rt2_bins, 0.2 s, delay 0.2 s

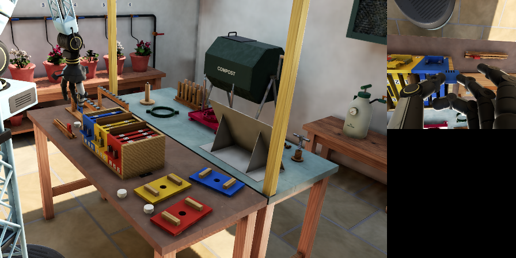R 506 -84 232, 12 0 -99, 60 80 7, 23, tips 0 -25 177, 30 67 178, 0 21 179, -30 -23 134. Base. Camera -967 -969 832, 90 20 -40, 25 -97 7

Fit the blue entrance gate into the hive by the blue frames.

0 121 117 110 128 128 128 242 128 128 128 128 128 128 128 128 128 128 128 128 128 128 128
